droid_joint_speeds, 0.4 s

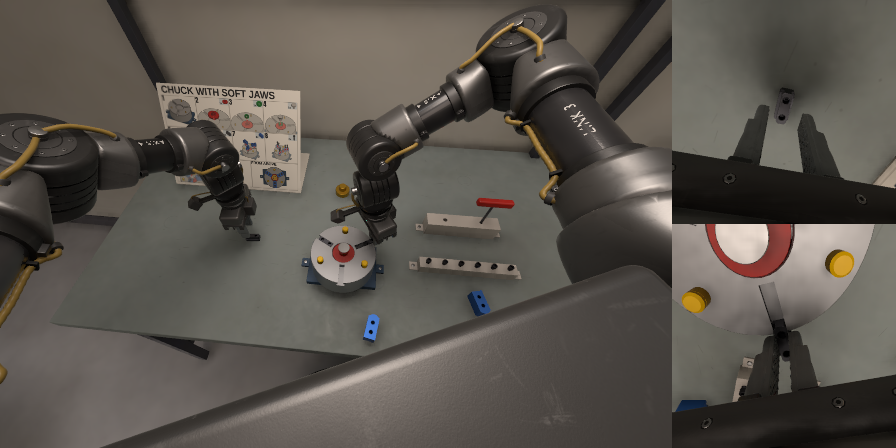R joints 94 23 -124 114 -66 -10 -99, 442 -224 913, 1 -13 -99, 99 12 0, 12. L joints 87 1 -124 63 -58 12 50, 592 92 878, 0 0 -100, 96 -29 0, 31. Torso joints 826. Base. Head -17 56. Camera 119 -17 1510, 54 -17 -82, -30 -96 0

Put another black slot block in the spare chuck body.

[0.00, 0.00, 0.00, 0.00, -0.01, 0.00, 0.00, 1.00, 0.00, 0.01, 0.00, 0.00, 0.01, 0.00, -0.01, 0.72, 0.000, 0.000, 0.000, -0.002, 0.00, 0.00]
